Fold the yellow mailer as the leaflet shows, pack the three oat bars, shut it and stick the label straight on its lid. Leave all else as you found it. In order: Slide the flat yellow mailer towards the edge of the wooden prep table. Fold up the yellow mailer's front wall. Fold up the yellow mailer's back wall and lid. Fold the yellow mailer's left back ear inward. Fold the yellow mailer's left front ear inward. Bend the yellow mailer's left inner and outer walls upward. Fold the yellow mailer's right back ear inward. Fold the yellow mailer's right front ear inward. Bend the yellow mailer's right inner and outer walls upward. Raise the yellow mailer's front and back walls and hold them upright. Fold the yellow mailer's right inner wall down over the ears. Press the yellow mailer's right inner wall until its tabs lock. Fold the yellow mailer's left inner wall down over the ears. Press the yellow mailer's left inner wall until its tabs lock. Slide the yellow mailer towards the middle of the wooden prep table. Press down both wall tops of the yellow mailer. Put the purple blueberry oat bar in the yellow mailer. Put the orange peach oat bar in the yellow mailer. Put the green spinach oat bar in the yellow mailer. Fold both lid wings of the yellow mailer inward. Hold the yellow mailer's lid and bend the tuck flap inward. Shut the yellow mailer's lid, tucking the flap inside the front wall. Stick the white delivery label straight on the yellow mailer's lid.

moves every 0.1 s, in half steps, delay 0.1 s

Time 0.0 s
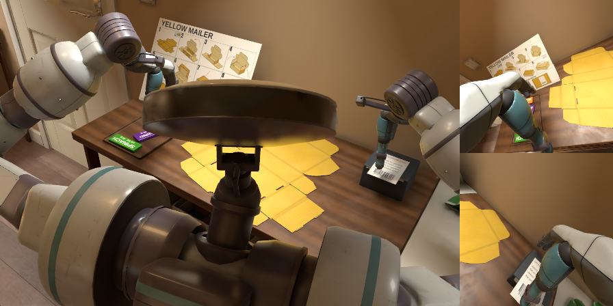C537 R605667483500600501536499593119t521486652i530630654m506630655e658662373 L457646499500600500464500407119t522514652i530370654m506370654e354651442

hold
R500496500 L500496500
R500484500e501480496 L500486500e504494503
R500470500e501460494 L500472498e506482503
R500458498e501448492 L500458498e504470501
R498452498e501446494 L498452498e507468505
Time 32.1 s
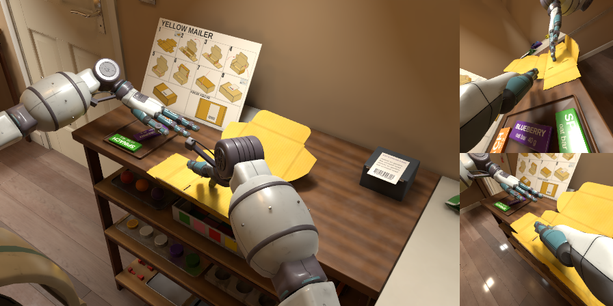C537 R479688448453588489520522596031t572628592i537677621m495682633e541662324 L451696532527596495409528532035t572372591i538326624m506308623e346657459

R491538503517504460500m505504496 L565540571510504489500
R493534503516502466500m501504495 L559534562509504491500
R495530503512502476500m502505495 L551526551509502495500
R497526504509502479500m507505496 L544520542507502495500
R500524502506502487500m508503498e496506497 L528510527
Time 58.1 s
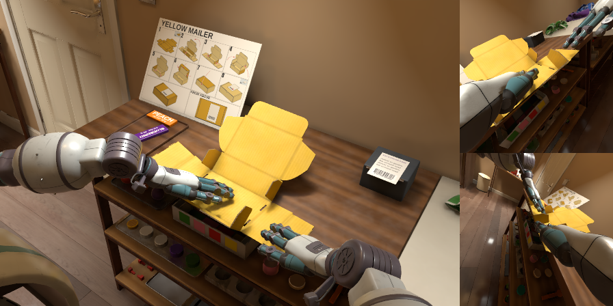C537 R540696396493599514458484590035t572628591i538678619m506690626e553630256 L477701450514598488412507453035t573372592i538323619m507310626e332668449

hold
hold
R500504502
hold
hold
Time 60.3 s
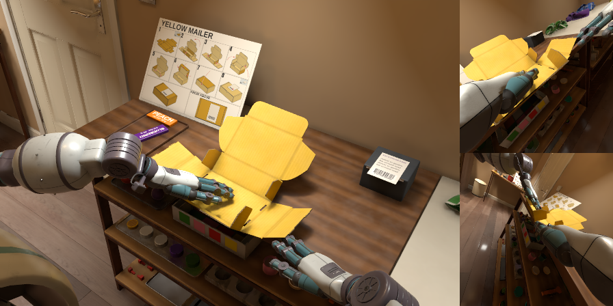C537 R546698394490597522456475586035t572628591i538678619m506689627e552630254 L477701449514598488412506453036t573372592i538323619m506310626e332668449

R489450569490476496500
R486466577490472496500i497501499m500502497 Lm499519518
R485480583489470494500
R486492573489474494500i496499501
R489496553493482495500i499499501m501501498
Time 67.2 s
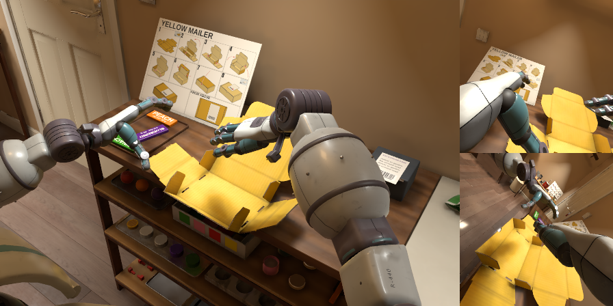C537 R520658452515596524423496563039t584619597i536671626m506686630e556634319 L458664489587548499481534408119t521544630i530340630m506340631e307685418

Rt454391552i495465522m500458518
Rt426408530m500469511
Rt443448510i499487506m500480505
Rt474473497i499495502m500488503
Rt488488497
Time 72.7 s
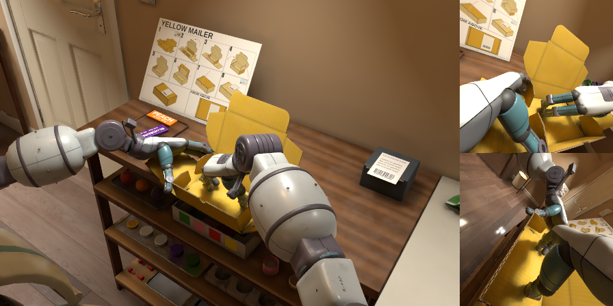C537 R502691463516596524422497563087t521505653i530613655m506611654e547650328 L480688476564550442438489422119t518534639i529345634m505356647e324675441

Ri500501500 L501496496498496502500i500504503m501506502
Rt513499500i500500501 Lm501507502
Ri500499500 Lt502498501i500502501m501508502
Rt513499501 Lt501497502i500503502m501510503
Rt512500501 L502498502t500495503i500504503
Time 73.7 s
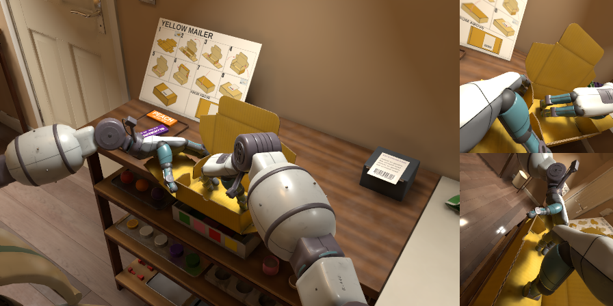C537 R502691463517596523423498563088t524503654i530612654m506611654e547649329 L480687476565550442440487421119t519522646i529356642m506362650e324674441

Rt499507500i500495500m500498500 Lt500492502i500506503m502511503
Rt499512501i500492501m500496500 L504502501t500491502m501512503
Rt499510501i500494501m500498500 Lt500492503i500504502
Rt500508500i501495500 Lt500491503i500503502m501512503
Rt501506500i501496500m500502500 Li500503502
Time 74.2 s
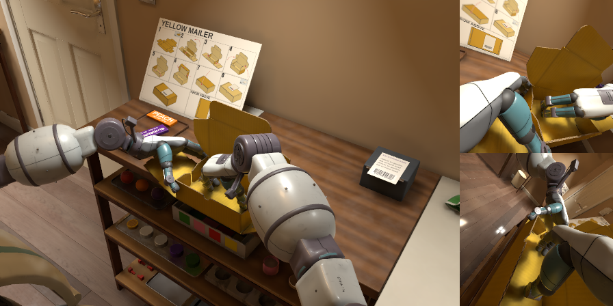C537 R502691462517596523424498564086t521503653i529612655m506608654e547650328 L480687475565550443440488421119t517518647i529364646m506365652e324674441

R504516501502496502500t501504500i501497500 Lt501491503i501503502m502513504
R504494501502494502500i501498501 Lt501491502m502515503
R504468499501494504500t501510501i501493501m500497500 Li500503501
R507440497502494502500t501517500i500488500m500493500 Lt499491502
R508424489t501526498i500482499m500489499
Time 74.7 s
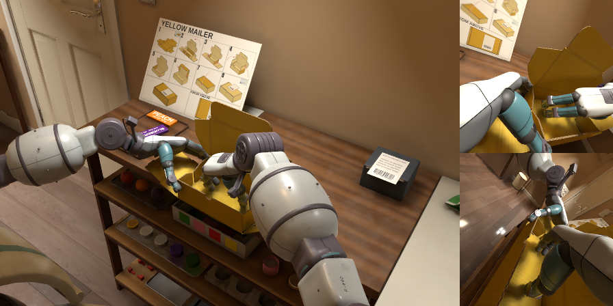C537 R503687462515596524422496562078t522509653i530607655m506608654e548647328 L481687476565550442439488421119t520516649i530366648m507364653e324674441

R512414486500498502500t500498500i500502500m500499501 Lt497492501i499504501
R512440490t499493500i500505500m500499500
Rt499492501i500504500m500498501
R500502500t500504500i500494500m500492500
Rt500509500i500490500m500490500 Lt497494501i500505502
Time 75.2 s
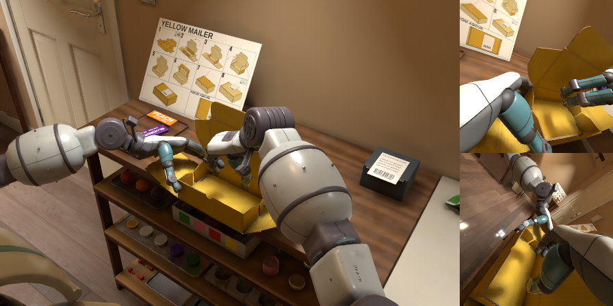C537 R504673460514596525421496561065t521516653i529602655m506601655e550643327 L481687476565550442439488421119t520515649i530366648m507364653e324674441

Rt500511500i500489500m500489500 L500500500500500500500
Rt500511500i500489500m500489500
Rt500510500i500489500m500489500
R502496498t500510500i500489500m500489500
R514470488499504506500t500510500i500489500m500489500
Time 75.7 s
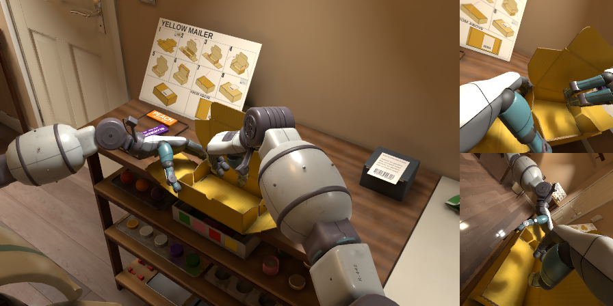C537 R504673460514596524421496561033t521531654i529585655m506584655e550642328 L481687476565550442439488421119t519516649i530366649m507364653e324674441

R526446478498510512500t500511500i500494500m500495500
R531456471497516518500t500504500i500494500m500495500
R531482471494520523500t500504500m500496500 Li500506502
R529500472492522527500t501508497i500492498m500496499
R530502475491524529500t500502500i500498500m500499500
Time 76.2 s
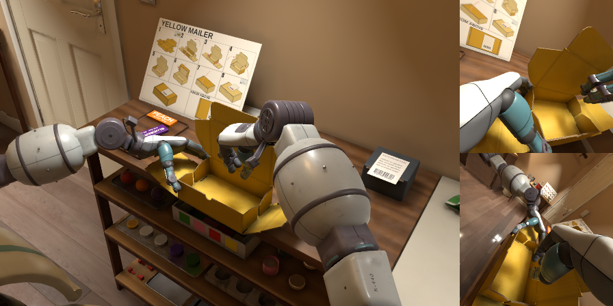C537 R511664453502598521431487571012t522541654i529574655m506574655e553641318 L481687476565550442439488421119t519516649i530366649m507364653e324674441

R528504474493524529500
R531502473494524527500
R529502472494524527500
R528500474492524527500e506500452
R528502474492524527500
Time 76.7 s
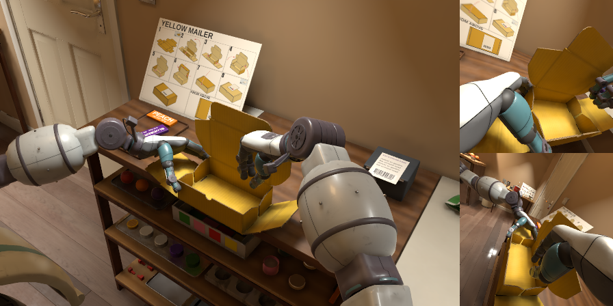C537 R517665446480597516453476585010t522542654i529573655m506574655e554643306 L481687476565550442439488421119t519516649i530367649m507364653e324674441

R530498475494524527500
R530502475494524527500
R530498477494524527500 Lt499493501
R530500477494524527500
R530498477494524527500
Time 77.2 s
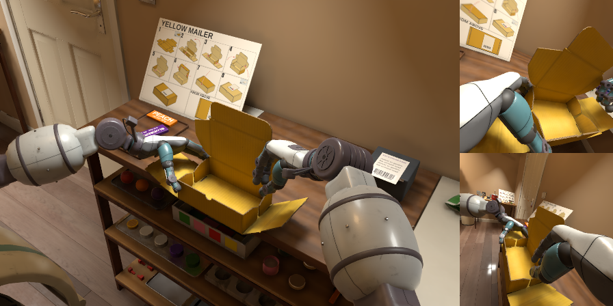C537 R525664439460590517480473594010t522542654i529573655m506574655e555644294 L481687476565550442439488421119t519516649i530367649m507364653e324674441

R530498475492524527500
R530498477493524529500
R532498477494524527500
R530500477494524527500e501490456
R532496477494524527500
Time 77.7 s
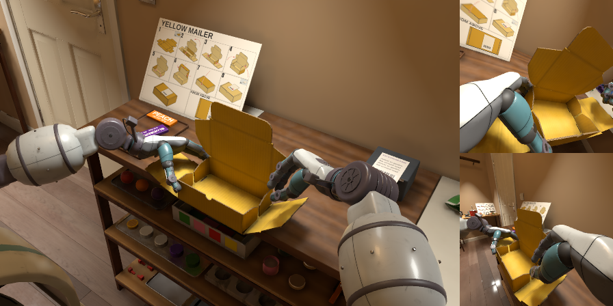C537 R532663433442578523508478597010t522542654i529573655m506574655e554643282 L481687476565550442439488421119t520516649i530367649m507364653e324674441

R532498477492524527500
R532498477492524527500
R532500477494524527500
R532500477494524527500
R534500477494524527500
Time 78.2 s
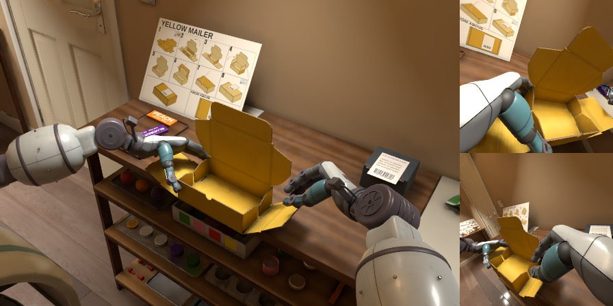C537 R539661428431565531532489594010t522542654i529573655m506574655e554641273 L481687476565550442439488421119t520516649i530367649m507364653e324674441

R532516477494520523500
R530540478495514517500
R523566483498508510500e488516484
R516582488e487526494
R507584495
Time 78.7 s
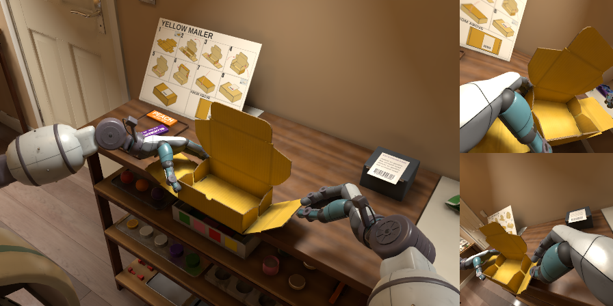C537 R548671422425553540547500588010t522542654i529573655m506574655e551643265 L481687476565550442439488421119t520516649i530367649m507364653e324674441

R500572500
R498540502
R498514502
hold
hold
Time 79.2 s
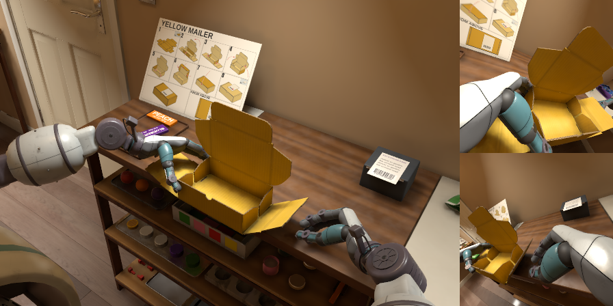C537 R548683422425553540547500588010t522542654i529573655m506574655e549648266 L481687476565550442439488421119t520516649i530367649m507364653e324674441

R479502515 Lt499495501i499504501m500511502
R459504530500500498500 Lt500498501i500501501m500504501
R454496533503498494500 Lt500501500i500499500m500499500
R463484528508494489500 Lt500501499i500499499
R472472522515490484500 Lm500499499
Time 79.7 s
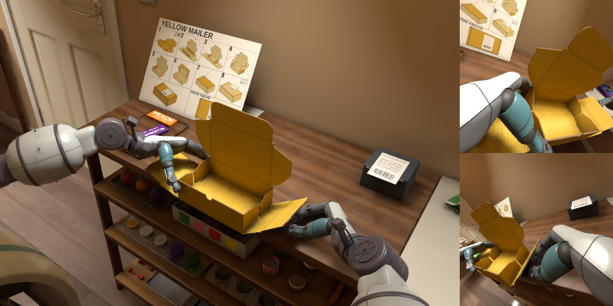C537 R540682428427555540546495589010t522542654i529573655m506574655e549650270 L481687476565550442439488421119t520518649i530365648m507362653e324674441

R477464519518484479500e499508516 Lt500501499i500499499
R479464519520482475500e501508520 Lt500501499i500499499m500499498
R476470522520482475500 Lt500501499i500499499
R474478524520482475500
R474480524520480475500
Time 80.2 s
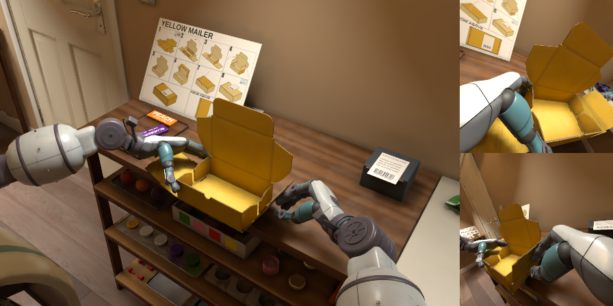C537 R534674434434564540527471592010t522542654i529573655m506574655e548654276 L481687476565550442439488421119t519520647i530362646m507361651e324674441

R472486524520480475500i501501500
R472490522520482475500t500499500i501502499
R475494518520482475500t500496500i501506499m500504500
R477498517520482477500t500492500i500511499m500508500 Li500501500
R479502515520482477500t500490500i500515500m500510500 Lt501499501
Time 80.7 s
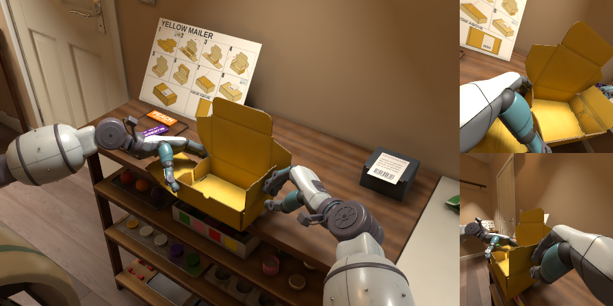C537 R527672439443571542502451587018t521539654i530577654m506577655e545661283 L481687476565550442439488421119t519520647i530362646m507361650e324674441

R480506513520480475500t500490500i500516500m500510500 Li500502501
R482508509520480475500i500513500 Lm500500501
R484508510520482475500t500500499i500506501m499500500e486520522 Lt501499500
R484512510520482475500t500498500i500507501m500501500e488518522 Li501503501m500501501
R486512510520480475500t500498500m500502500e488518524 Lt501498500m500501500
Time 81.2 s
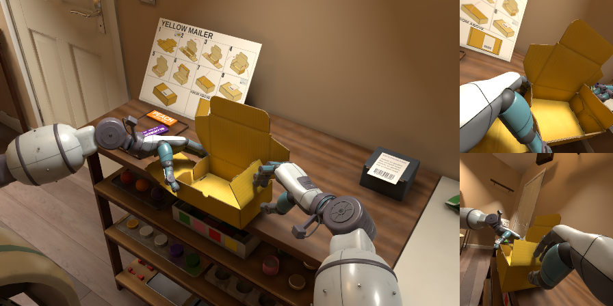C537 R523674442453575547474438574036t521531653i530590654m506585655e541668289 L480687476565550443440488421119t519520647i530362646m507360651e324674441

R489514508518480475500t500495500i500507501m500505500
R491514507518482475500t500497500i500505501m500503500
R491514505520482475500t500496500i500506501m500504500 Lt502499501i501503502
R491514505518482475500i500504501m500502500
R491514505512482476500t500496500m500503500 Li500504502
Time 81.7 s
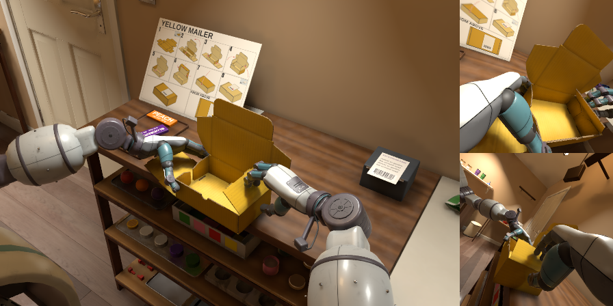C537 R522677444462576554448435555048t521525653i530597655m506591655e538672295 L480687476565550442439488421119t519519647i531363647m507361651e324674441

R491514507506484477500t500498500i501501500
R491514509496490477500i501499500 Li500503501
R491514509487494478500i501499500m500499500
R491512507481496477500t500501500i500495500 Li500502500
R491514507480496476500t500502500i500495500m500497500e529458523
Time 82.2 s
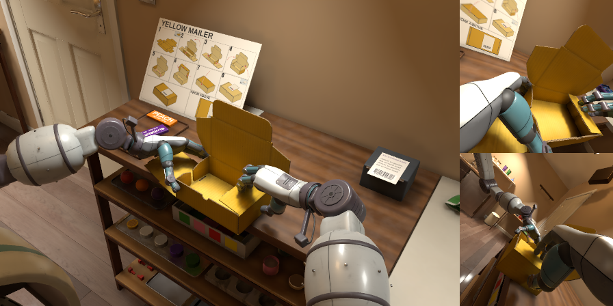C537 R520681446474585547431450552050t521524653i530597655m506592655e541667300 L481687476565550442439488421119t520519647i531364647m507361651e324674441

R493514507480498476500i500495500m500499500
R493516505480500474500t500503500i500498500m500499500
R495516503482500475500t501505499i500498499m500499499 Li499501500
R498516502481500477500t501506499i500497499m500497499 Li499500500
R500514500483500479500 Lt501500500
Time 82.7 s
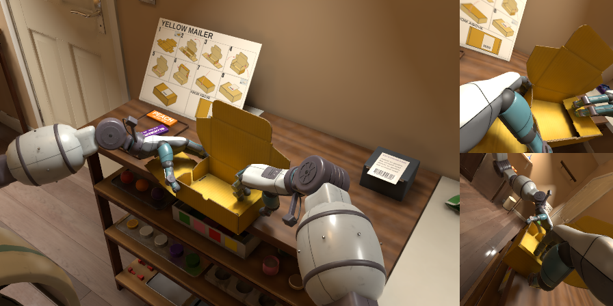C537 R519685446494595530422476558041t522529653i530592654m506590654e547658307 L481687475565550442439488422119t520519648i530364647m507361651e324674441

R500512500485500479500m500498500
R500512500487500482500t500502500i500498500
R500510500488500484500i500497500m500499500
R502508500490500486500t500502500m500498500
R504504501490500486500i500497500
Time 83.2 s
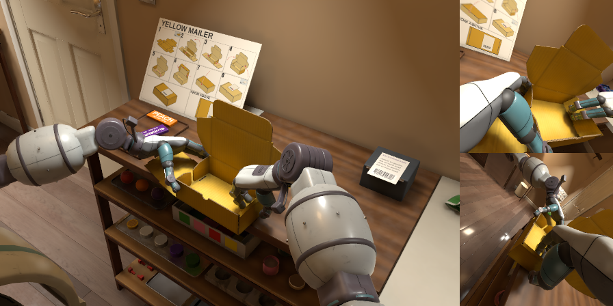C537 R520688446509598519420496560036t522532652i530590654m506588654e548654313 L481687476565550442439488421119t521519647i530364647m507361651e324674441

R502504498492500489500t500502500m500498500 Lt500500499i500500501
R500506500493500491500i500498500m500498500
R500506500495500493500t500502500i500498500 Lt499500499
R498504502i500498500m500498500 Lt499499500
R498504502498500498500t500502500i500497500 Li500501500
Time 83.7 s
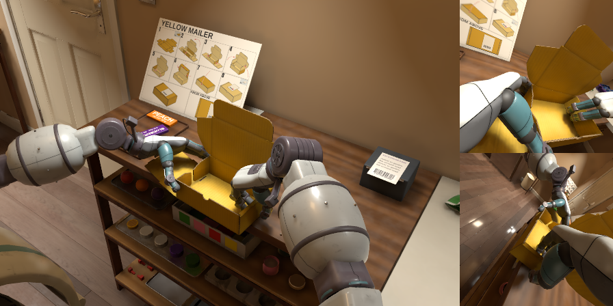C537 R520689445517598514420505560031t522534653i530588654m506585654e549652316 L481687476565550442439488421119t520520646i530363647m507361651e324674441

R498504502m500498500 Lt499499501
R498502502t499502500
Ri500498500m500498500
Rt500502500i500498500 Lt499499500
Ri500497500m500498500
Rt500502500m500498500 Li501501499
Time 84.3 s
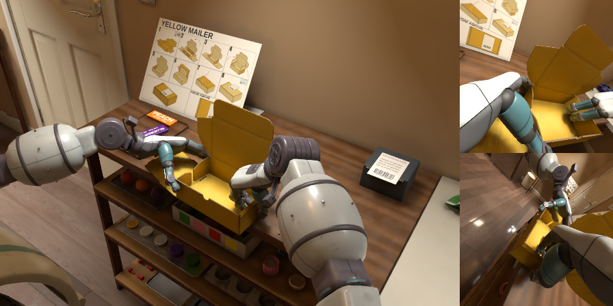C537 R519689446517598513420506560026t522537652i530585654m506583654e549652317 L481687476565550442439488421119t520519647i530363647m507361651e324674441

Ri500497500m500498500
R502498500t500502500m500498500
R502498498t500502499i500497499m500498500
R502496498t500504499i500496499m500497500 Lt499500501i500501501
R502496498t500505499i500495499 Li499501501
